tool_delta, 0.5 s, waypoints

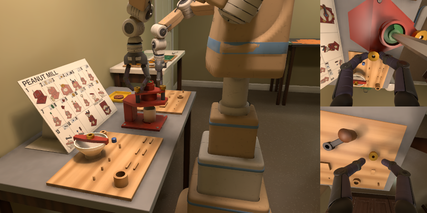R -10 412 1384, 0 100 0, 15 0 99, 38, tips 0 -28 146, 0 27 147. L -100 294 956, 0 100 0, 99 0 -11, 21, tips 0 19 146, 0 -18 146. Base. Camera 478, -1 37 93, 100 2 0

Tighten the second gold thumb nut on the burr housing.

R500500500500500500501t500500500i500500500 L498499500501500438510t500504500i500496500 B500500500
